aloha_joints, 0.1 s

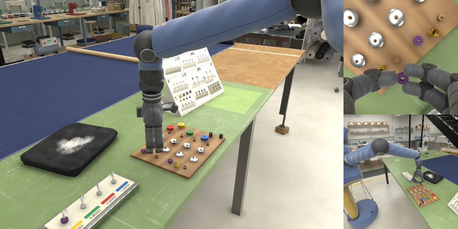R joints -41 119 21 89 -66 22 -10, 701 -727 909, 0 0 -100, -48 88 0, 7, tips 0 -16 158, 15 13 160, -15 13 160. Torso joints 617. Base. Camera 358 16 1422, 31 -85 -43, -94 -35 0
[-0.721, 2.082, 0.359, 1.546, -1.145, 0.380, -0.173, 0.04, 0.000, -0.016, 0.158, 0.015, 0.013, 0.160, -0.015, 0.013, 0.160, 0.617, 0.000, 0.000, 0.000]

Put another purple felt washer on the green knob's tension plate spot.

[-0.729, 2.130, 0.394, 1.592, -1.151, 0.393, -0.213, 0.02, 0.000, -0.014, 0.157, 0.015, 0.011, 0.159, -0.015, 0.012, 0.159, 0.616, 0.000, 0.000, -0.001]
